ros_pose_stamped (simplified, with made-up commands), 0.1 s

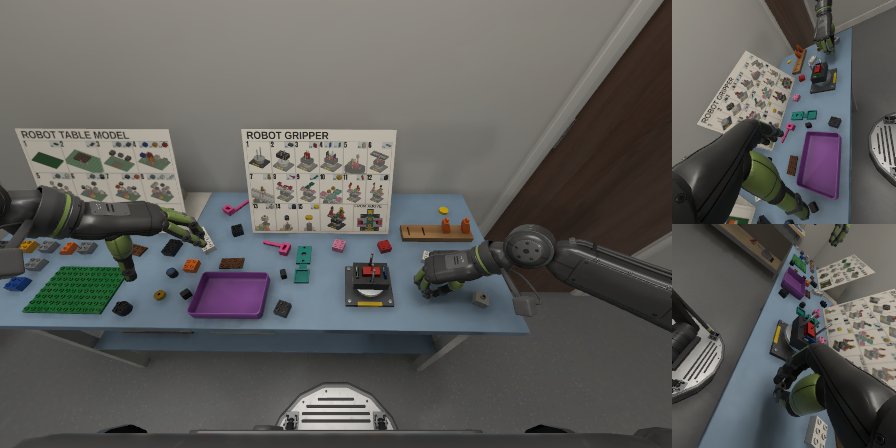R 347 -224 876, 1 -1 -100, 21 98 0, 3, tips 16 38 123, 24 56 125, 6 57 124, -10 41 57, -22 41 52. L 336 303 1040, 0 0 -100, -63 77 0, 96, tips 15 12 123, 21 -106 124, 4 -106 125, -13 -107 122, -28 -104 102. Base. Head 0 49. Camera 98 0 1401, 66 0 -75, 0 -100 0
right_pose: {position: {x: 0.3469, y: -0.2242, z: 0.8763}, orientation: {x: 0.105, y: 0.994, z: -0.003, w: 0.005}}
right_gripper: {position: 0.0029}
right_thumb: {thumb_x: 0.0156, thumb_y: 0.0383, thumb_z: 0.1234}
right_index: {index_x: 0.0239, index_y: 0.0557, index_z: 0.1251}
right_middle: {middle_x: 0.0059, middle_y: 0.0567, middle_z: 0.1241}
right_ring: {ring_x: -0.0101, ring_y: 0.0409, ring_z: 0.0573}
right_little: {little_x: -0.0215, little_y: 0.0410, little_z: 0.0518}
left_pose: {position: {x: 0.3365, y: 0.3030, z: 1.0398}, orientation: {x: 0.337, y: -0.942, z: -0.003, w: 0.000}}
left_gripper: {position: 0.0960}
left_thumb: {thumb_x: 0.0151, thumb_y: 0.0120, thumb_z: 0.1231}
left_index: {index_x: 0.0211, index_y: -0.1057, index_z: 0.1242}
left_middle: {middle_x: 0.0040, middle_y: -0.1062, middle_z: 0.1253}
left_ring: {ring_x: -0.0125, ring_y: -0.1069, ring_z: 0.1215}
left_little: {little_x: -0.0281, little_y: -0.1044, little_z: 0.1022}
base: {forward: 0.0000, left: 0.0000, turn_left: 0.000}
head: {pan: 0.000, tilt: 0.851}

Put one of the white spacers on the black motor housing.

right_pose: {position: {x: 0.3524, y: -0.1900, z: 0.9075}, orientation: {x: 0.049, y: 0.999, z: -0.003, w: 0.005}}
right_gripper: {position: 0.0000}
right_thumb: {thumb_x: 0.0165, thumb_y: 0.0493, thumb_z: 0.1202}
right_index: {index_x: 0.0225, index_y: 0.0496, index_z: 0.1229}
right_middle: {middle_x: 0.0054, middle_y: 0.0518, middle_z: 0.1216}
right_ring: {ring_x: -0.0104, ring_y: 0.0411, ring_z: 0.0572}
right_little: {little_x: -0.0211, little_y: 0.0411, little_z: 0.0516}
left_pose: {position: {x: 0.3366, y: 0.3032, z: 1.0394}, orientation: {x: 0.337, y: -0.942, z: -0.002, w: 0.001}}
head: {pan: -0.002, tilt: 0.850}
